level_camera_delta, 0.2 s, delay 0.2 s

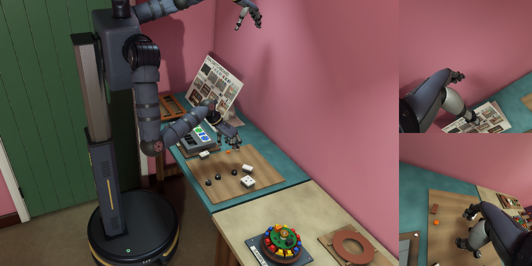R 161 948 1273, 0 100 1, 98 0 -20, 54, tips 15 13 124, 24 81 125, 7 82 125, -10 40 66, -21 39 59. L 237 482 1551, 0 100 0, -91 0 -41, 96, tips 15 12 123, 21 -106 124, 4 -106 125, -13 -107 122, -28 -104 102. Base. Camera 1853, 2 57 82, 100 -3 0

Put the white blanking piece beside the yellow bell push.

R579524432499530500500t500500500i500500500m500500500r500500501l500500500 L500500500 B500500500
